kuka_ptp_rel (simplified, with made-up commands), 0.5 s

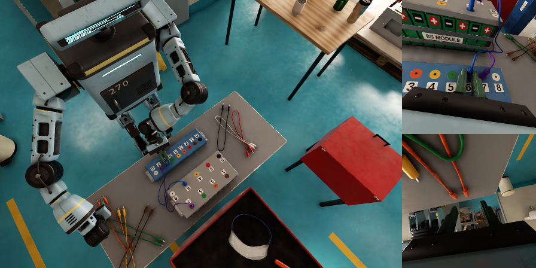R joints 69 46 -83 52 89 -110 8, 362 -461 55, -71 3 -70, -3 -100 -1, 52. L joints 86 -8 -131 100 -164 85 -51, 400 -70 65, 82 -14 -55, -16 -99 0, 11. Torso joints 513. Base. Camera 734 -132 1149, -29 26 -92, 63 77 2

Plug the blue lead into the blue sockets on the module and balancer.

R: PTP_REL {A1 -0.26, A2 -0.36, A3 0.06, A4 -0.65, A5 -0.21, A6 0.26, A7 -0.32}
L: GRIP(0.5)
